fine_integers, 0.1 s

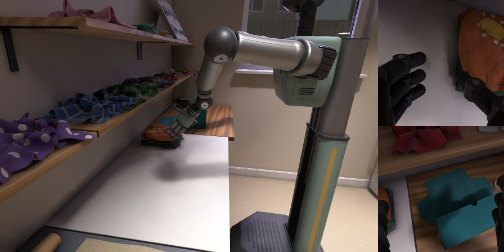R 538 -374 1136, 78 -16 -61, -20 -98 0, 126, tips 0 -76 145, 23 74 147, 0 74 146, -23 74 147. L 612 87 890, 67 -15 -72, 1 -98 21, 38, tips 0 29 145, 23 -26 147, 0 -27 147, -23 -27 147. Base. Camera 358 1086 1268, 16 -93 -32, -98 -17 2
53799,-37438,113556,27246,-2697,13454,12610,0,-7561,14502,2303,7435,14667,0,7408,14637,-2303,7432,14666,61166,8729,89008,27450,1212,10632,3757,0,2857,14524,2303,-2649,14688,0,-2671,14666,-2303,-2676,14694,0,0,0

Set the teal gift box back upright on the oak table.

53712,-37658,113616,27348,-2992,13180,12610,0,-7361,14502,2303,7135,14667,0,7108,14637,-2303,7132,14666,61075,8844,89125,27434,1216,10630,3780,0,2849,14532,2303,-2606,14702,0,-2671,14590,-2303,-2635,14709,0,1,-3
